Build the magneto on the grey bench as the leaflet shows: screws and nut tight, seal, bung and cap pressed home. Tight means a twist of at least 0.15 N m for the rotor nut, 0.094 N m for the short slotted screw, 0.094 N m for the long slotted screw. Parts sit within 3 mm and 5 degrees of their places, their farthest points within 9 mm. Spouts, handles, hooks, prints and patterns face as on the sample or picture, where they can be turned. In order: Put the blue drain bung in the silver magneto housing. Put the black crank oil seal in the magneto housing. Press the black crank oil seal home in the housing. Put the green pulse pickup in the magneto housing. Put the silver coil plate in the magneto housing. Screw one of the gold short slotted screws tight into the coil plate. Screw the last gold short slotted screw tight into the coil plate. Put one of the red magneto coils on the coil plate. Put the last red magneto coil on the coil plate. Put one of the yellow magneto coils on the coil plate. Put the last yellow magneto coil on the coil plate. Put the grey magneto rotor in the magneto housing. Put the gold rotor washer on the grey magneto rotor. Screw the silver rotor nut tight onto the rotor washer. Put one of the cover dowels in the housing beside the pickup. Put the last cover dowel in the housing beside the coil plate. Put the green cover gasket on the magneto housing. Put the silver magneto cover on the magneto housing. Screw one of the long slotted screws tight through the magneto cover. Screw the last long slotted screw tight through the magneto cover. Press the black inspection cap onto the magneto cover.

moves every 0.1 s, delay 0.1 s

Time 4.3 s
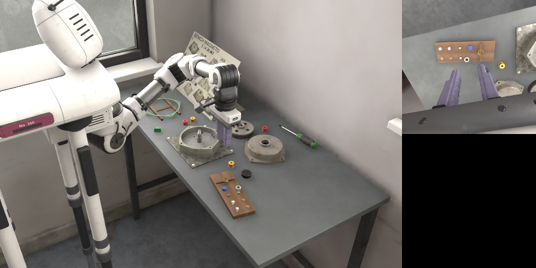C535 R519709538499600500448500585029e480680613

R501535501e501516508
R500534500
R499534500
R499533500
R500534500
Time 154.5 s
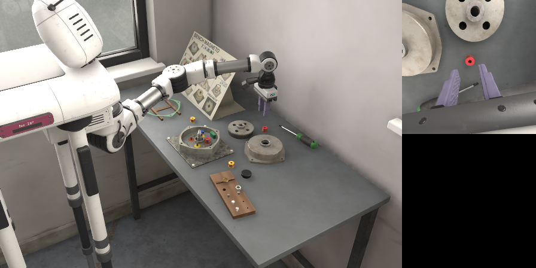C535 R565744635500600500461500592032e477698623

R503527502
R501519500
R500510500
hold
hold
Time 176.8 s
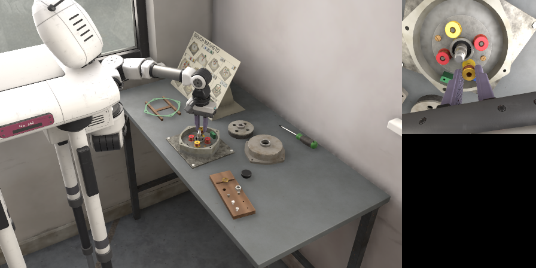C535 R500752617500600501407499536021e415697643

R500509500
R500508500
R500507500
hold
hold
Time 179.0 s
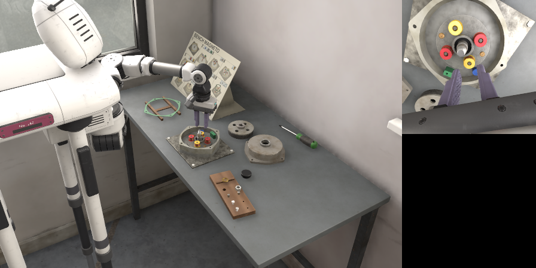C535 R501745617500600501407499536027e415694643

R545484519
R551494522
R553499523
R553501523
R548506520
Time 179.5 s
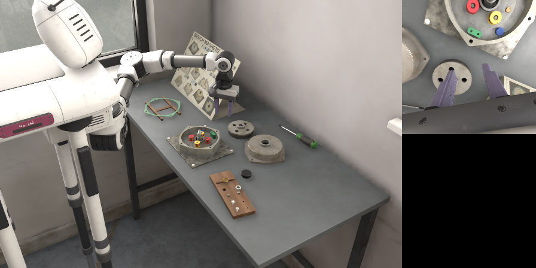C535 R525739627499600500407499537044e435691641

R540512517501500499500
R529521513
R520527509
R510527505
R504520502
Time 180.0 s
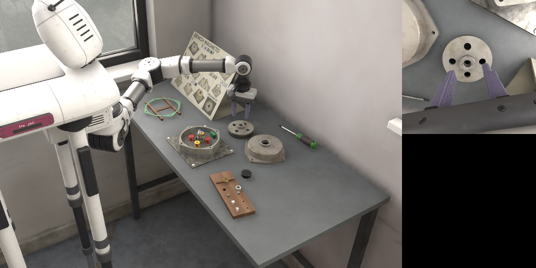C535 R541747634499600500407499537044e452696637

R501511501
hold
R500501500
hold
hold
R500505500
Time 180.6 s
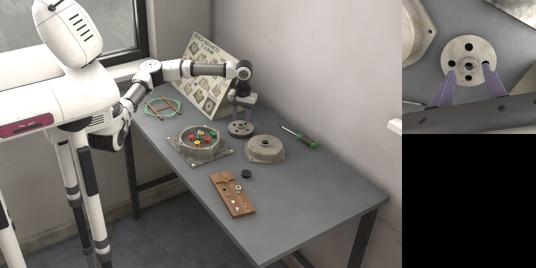C535 R542752634500600500407500537044e452699638

R500510499
R500514499
R500514500
R500512500
R500510500
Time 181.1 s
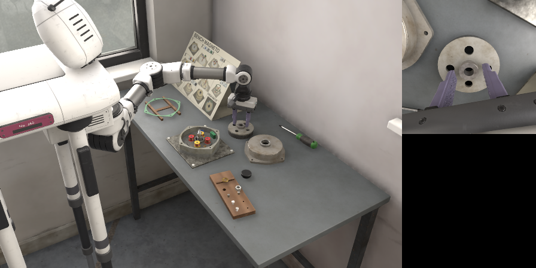C535 R542757634500600500407500537044e452701638

R500506500
hold
hold
R500500500500499500460
R500500500500499500460
R500500500500500500460
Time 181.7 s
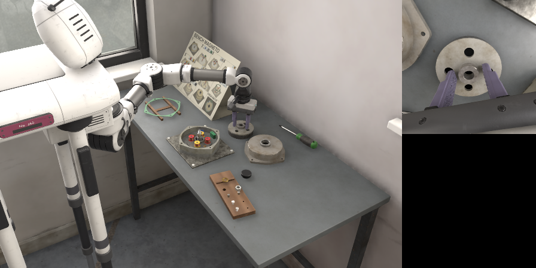C535 R542759634500600500407500536044e452703638

R500500500500500500460
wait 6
R500494500
R500486500
R500472500
R499460499
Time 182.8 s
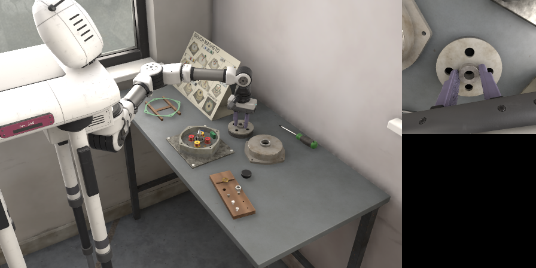C535 R542757634500600500407499536033e452702638

R495450496501502500500
R489449492501504500500
R476459485500507500500
R464474479499509500500
R456487475499511500500
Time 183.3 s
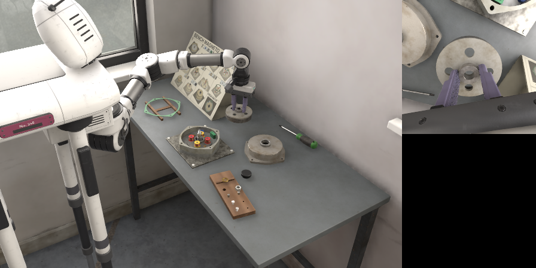C535 R537736631500600501409499541033e449691637

R454494473500512500500
R453498471500513501500
R454500472500513501500
R455501473499512501500
R458503475499511500500
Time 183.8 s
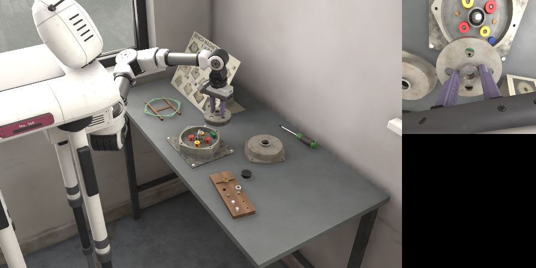C535 R514733618500600501420499560033e429689641

R465510479499509500500
R474518484499507500500
R486520491
R495516496
R500508500
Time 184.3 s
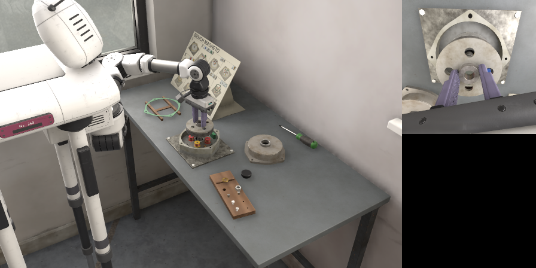C535 R498740609500600501429500570033e416694643

R500502500
hold
hold
R500499500
R500501500
R500506500
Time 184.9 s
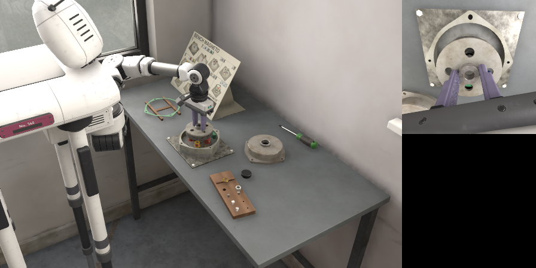C535 R498742609500600500429500570033e416695643

R500511500
R500515500
R500516500
R500513500
R500509500
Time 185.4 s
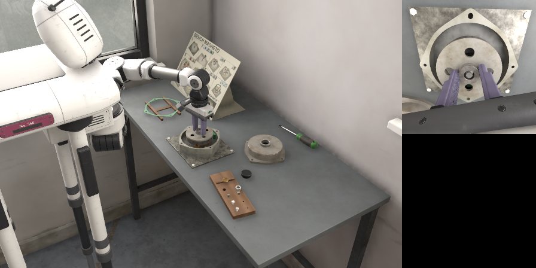C535 R498749609500600500429500570033e416699644

hold
hold
R500501500500501500510
R500501500500501500506
hold
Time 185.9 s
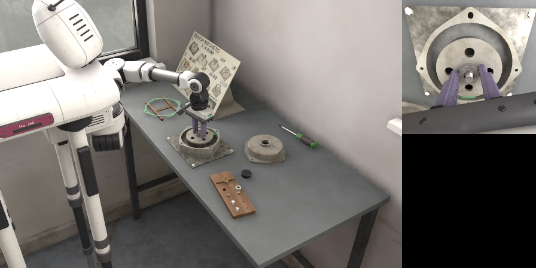C535 R498751609500600500429500571033e416700644

hold
hold
hold
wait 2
R500496500
R500490500
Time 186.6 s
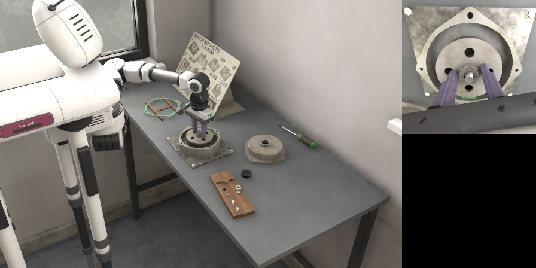C535 R498752609500600500429500571039e416700644

R500483500
R500479498
R506476486500501500500
R512477472500502500491e524480496
R517485459500503501500
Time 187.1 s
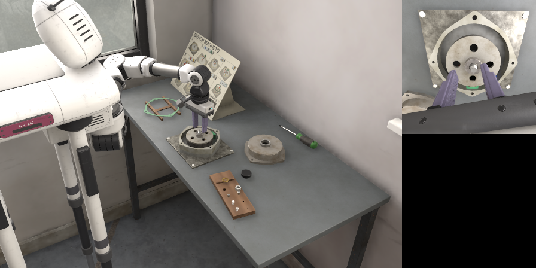C535 R500742605500600500430500571039e418696643

R520493451500504500500
R522499447500505500500
R522500446500505500500
R522500447500504500500
R522500447500504500500
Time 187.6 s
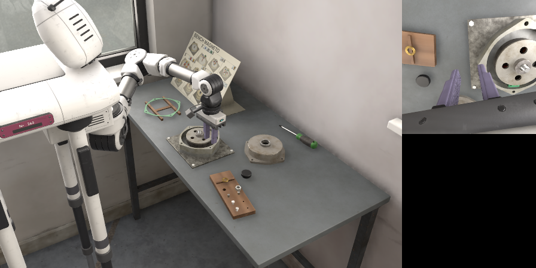C535 R510739579499600501436499576030e440688639

R522501448499505500500
R521503450499505500500
R517509458
R513516468500502499500
R509524478500502499500
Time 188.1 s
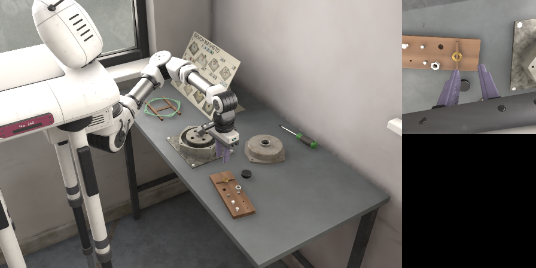C535 R520742555499600501441499581030e465685627

R506528486
R503526493
R501520498
R500511500
hold
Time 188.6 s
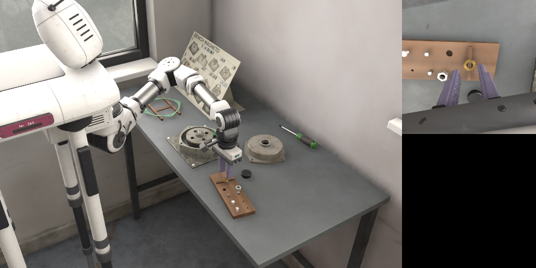C535 R522754550500600501442499581030e473690624

R500500500
hold
R500501500
R499507500
R499513501
R500515501500501500500
R500513500
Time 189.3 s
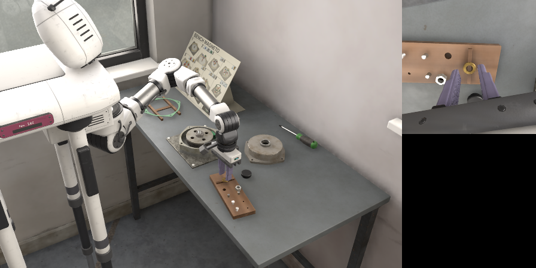C535 R522756550500600501442499582030e473691624

R500508500
hold
R500501500
R500500500500500500496
hold
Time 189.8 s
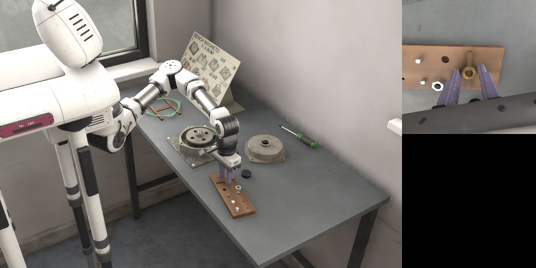C535 R522760550500600501443499582030e474693625

hold
hold
R500500500500500500496
hold
R500500500500500500496
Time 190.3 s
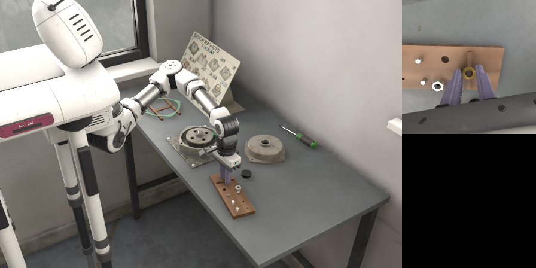C535 R522760550500600501443499582023e474693625

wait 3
R500495500
R500489500
R500477500
R499466502
R496458509
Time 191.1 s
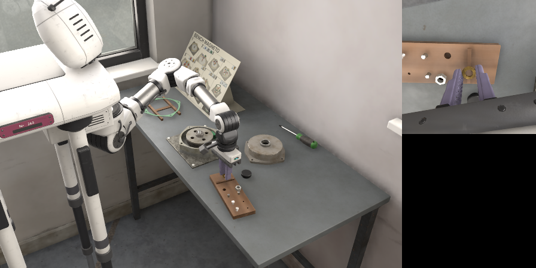C535 R522754550500600501443499582022e473691624

R492458519500499501500
R487470533
R483483543500498500500e457495522
R480494548
R479498549500499500500
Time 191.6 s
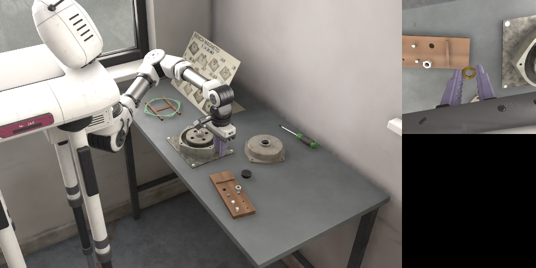C535 R516738565500600501441500581022e459685631

R479501549500499501500
R480501550500498501500
R480500550
R480500549501499500500
R482502544501499500500
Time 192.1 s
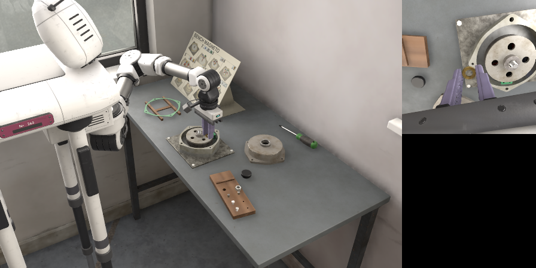C535 R506738590500600500439500580022e435690640

R484503538
R487507532500499500500
R490510525500499500500
R494513516
R497513508
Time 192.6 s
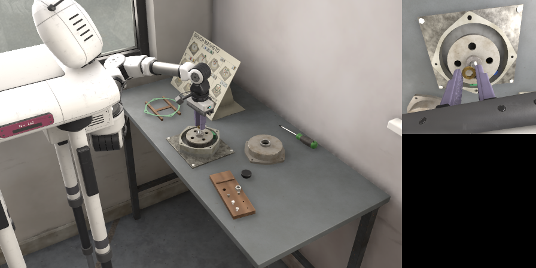C535 R499741607500600500438500579022e418696643

R499509502
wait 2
R500500500
hold
R500501500
R500503500500499500500
R500506500
